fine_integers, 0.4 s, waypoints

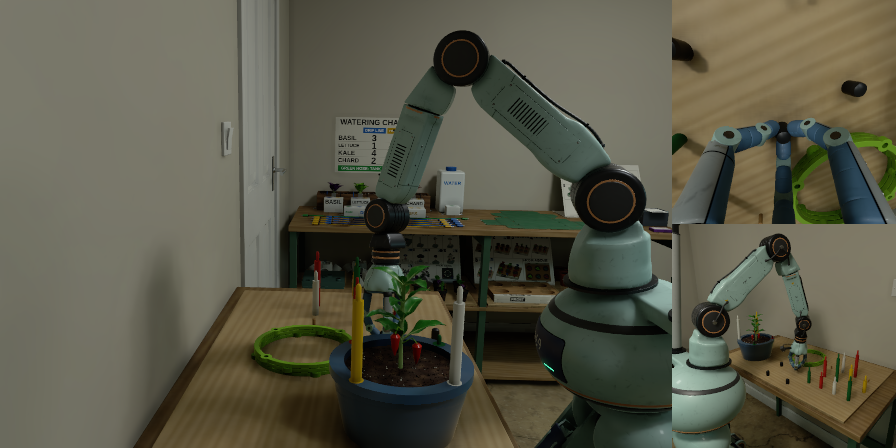R 378 -75 801, 0 16 -99, 81 57 10, 12, tips 0 -14 145, 12 6 145, -12 6 146. Base. Camera 458 1079 1257, 2 -98 -19, -100 -3 2
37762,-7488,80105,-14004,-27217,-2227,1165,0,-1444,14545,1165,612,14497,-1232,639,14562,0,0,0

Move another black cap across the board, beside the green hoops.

37580,-7452,79036,-14165,-27108,-2326,0,0,-227,13933,-394,-112,13597,391,-521,13465,21,58,-1
